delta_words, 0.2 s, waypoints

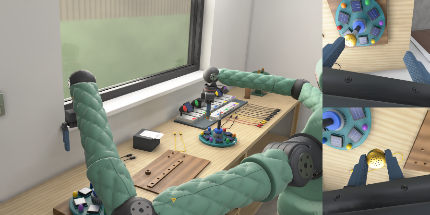R 274 604 1756, 0 100 0, -13 0 -99, 32. L -242 493 1075, 0 100 0, -81 0 -59, 110. Base. Camera 804, 1 31 95, 100 -4 0

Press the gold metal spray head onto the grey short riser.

R right 63 up 16 away 76 tipaway 0 close 10 L left 1 down 2 near 1 B500499500
